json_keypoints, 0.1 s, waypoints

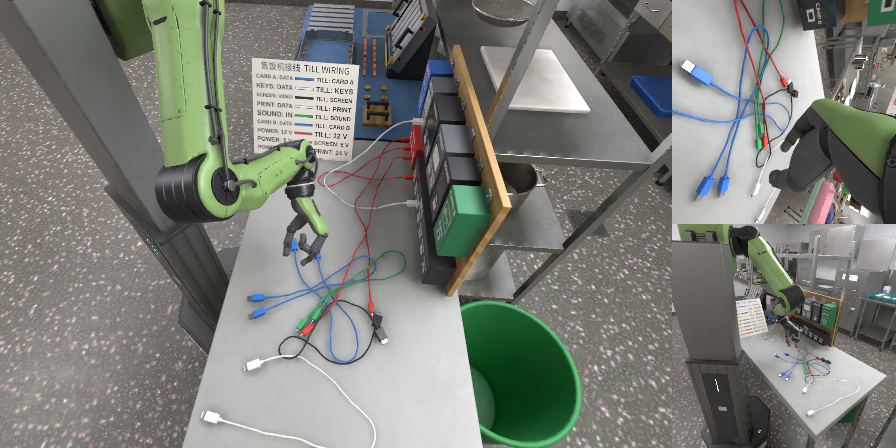R 16 -394 964, -76 -4 -64, 33 -88 -33, 17, tips 15 25 125, 15 69 126, 6 43 74, -10 40 66. Base. Camera -250 -721 1628, 47 38 -79, 65 -76 2
{"arm": {"points": [107.5, -389.5, 1041.0, 9.9, -377.8, 969.7, 21.8, -410.3, 957.5], "thumb": [15.1, 24.6, 124.6], "index": [15.0, 69.2, 125.5], "middle": [6.1, 43.4, 74.0], "ring": [-9.8, 39.9, 65.6]}, "base": [0.0, 0.0, 0.000]}

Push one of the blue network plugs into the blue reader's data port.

{"arm": {"points": [105.7, -388.8, 1042.2, 8.4, -377.4, 970.5, 20.2, -409.4, 958.5], "thumb": [15.3, 24.8, 124.6], "index": [15.6, 69.1, 125.5], "middle": [6.2, 43.7, 73.2], "ring": [-9.8, 39.9, 65.8]}, "base": [-0.1, 0.0, 0.000]}
